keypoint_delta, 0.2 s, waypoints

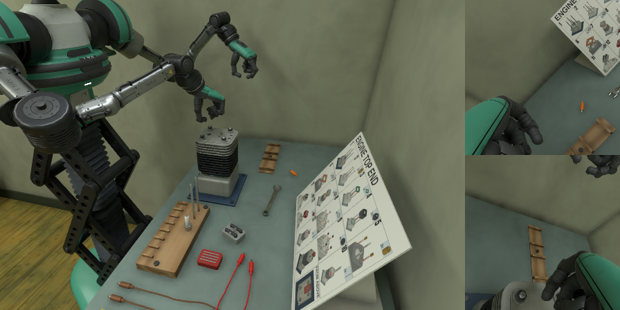R -81 334 810, -1 100 -1, 71 1 71, 7, tips 17 32 107, 18 63 108, 7 44 74, -10 41 66, -21 39 60. L 40 247 1010, 0 100 1, -89 0 45, 10, tips 18 -29 106, 18 -64 108, 7 -44 74, -10 -40 66, -22 -39 59. Base. Camera 582, -1 49 87, 100 1 0

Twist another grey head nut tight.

R507517513505500498500499502t500500500i500501500m500500500r500500499l499500499 L500500500496500502504500498t500501500i500500500m500500500r500500500l500500500 B500500500
